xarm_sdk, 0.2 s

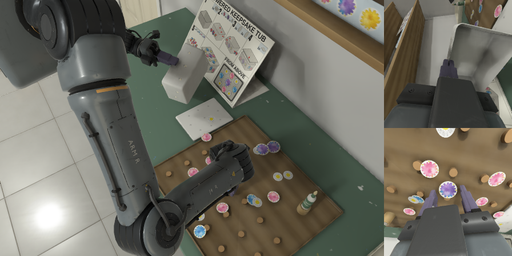R 254 -401 35, 8 -1 -100, -25 97 -3, 58. L 384 -2 220, 35 -94 -5, 25 14 -96, 2. Base. Camera -89 -655 923, 38 45 -81, 76 -66 -1
right.set_servo_cartesian([254.5, -400.7, 34.7, -178.2, 4.3, -165.4])
right.set_gripper_position(522)
left.set_servo_cartesian([384.4, -2.0, 220.3, -92.8, 16.2, -160.3])
left.set_gripper_position(16)
base.move(0.0, 0.0, 0.0)

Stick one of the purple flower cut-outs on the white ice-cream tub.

right.set_servo_cartesian([256.3, -401.0, 22.4, -177.5, 4.9, -166.9])
left.set_servo_cartesian([385.0, -2.3, 220.5, -92.7, 16.3, -160.3])
left.set_gripper_position(3)
base.move(0.0, 0.1, 0.0)
